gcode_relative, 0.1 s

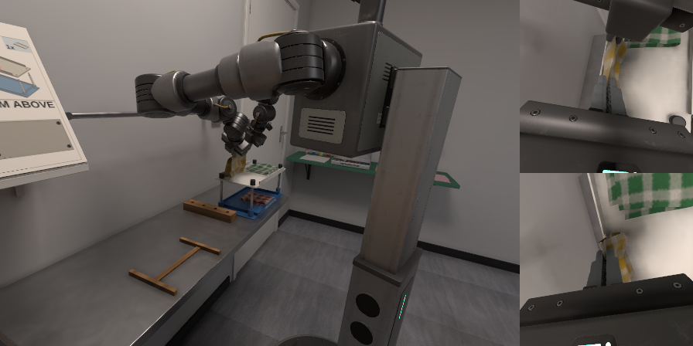R 574 -76 256, 52 0 -85, -82 -28 -50, 4. L 544 6 258, 58 -49 -65, -81 -29 -51, 4. Base. Camera -271 707 487, 66 -70 -28, -71 -70 7

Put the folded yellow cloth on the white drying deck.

T1 G91 G1 X-2.2 Y-0.8 Z0.0 A0.0 B0.0 C0.0 S3.7
T2 G91 G1 X-2.8 Y-1.5 Z-1.1 A0.0 B0.0 C0.0 S3.8
